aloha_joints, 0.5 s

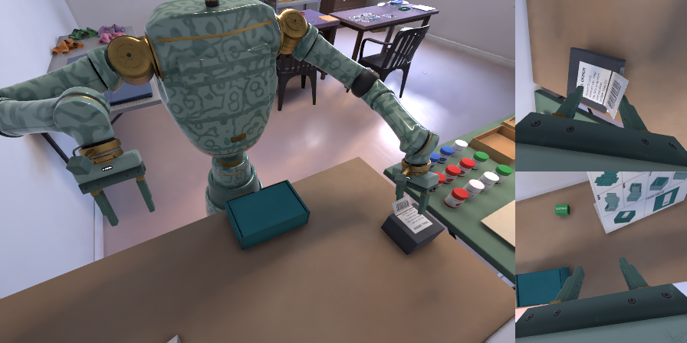R joints 41 82 -29 137 98 -98 81, 407 -345 313, 48 0 -88, -1 -100 0, 64. L joints 54 45 -53 72 77 -78 -49, 599 381 110, 36 0 -93, -93 2 -36, 62. Torso joints 379. Base. Camera 778 -225 723, -62 29 -72, 45 89 -2
[0.945, 0.784, -0.920, 1.249, 1.342, -1.364, -0.854, 0.57, 0.717, 1.429, -0.508, 2.390, 1.713, -1.706, 1.420, 0.58, 0.379, 0.000, 0.000, 0.000]

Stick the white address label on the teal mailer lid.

[0.929, 0.799, -0.921, 1.278, 1.338, -1.360, -0.840, 0.00, 0.717, 1.429, -0.508, 2.390, 1.713, -1.706, 1.419, 0.58, 0.379, 0.000, 0.000, 0.000]
